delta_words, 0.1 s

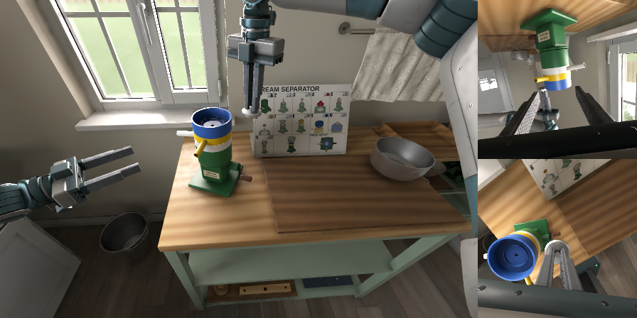R 38 253 511, 0 100 -1, 80 -1 -60, 12. L -294 358 399, 83 0 56, -56 0 83, 76. Base. Camera 579, 0 67 75, 100 0 0

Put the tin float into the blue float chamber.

R left 74 down 1 away 16 tipaway 0 close 12 L right 0 tipaway 0 B500500500
